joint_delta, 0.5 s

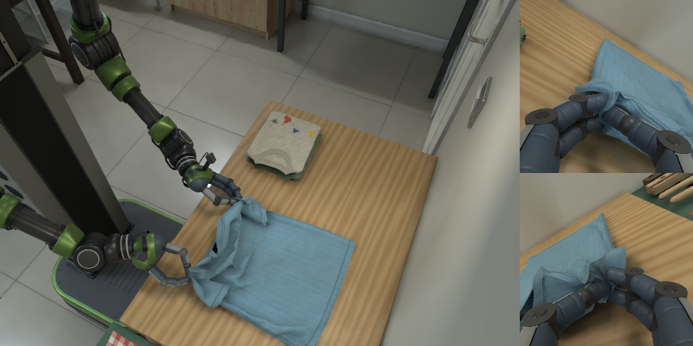R joints -10 -22 82 136 -38 -22, 465 -128 831, 94 0 -34, -14 -91 -38, 0, tips 0 -5 141, 12 8 144, -12 6 144. L joints -14 -22 82 142 -36 -27, 465 115 831, 94 0 -34, 14 -91 38, 0, tips 0 5 141, 12 -8 144, -12 -7 144. Torso joints 706. Base. Camera 806 -412 1805, -26 53 -81, 90 44 -1

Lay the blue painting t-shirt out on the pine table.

R482481485551486447500t500520488i500481490m500482491 L477481486559484441500t500479487i500519491m500518491 B500500500
